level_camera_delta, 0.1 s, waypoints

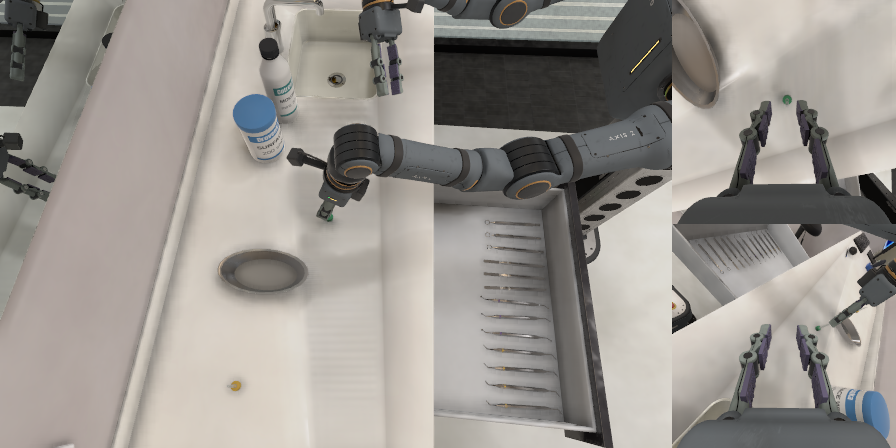R 81 663 570, 15 57 -81, -69 -52 -49, 34. L -50 727 332, -25 97 7, 35 2 94, 34. Camera 1653, -4 93 37, 100 5 0

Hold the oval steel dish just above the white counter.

R500500499501499500500 L485497471491518528500
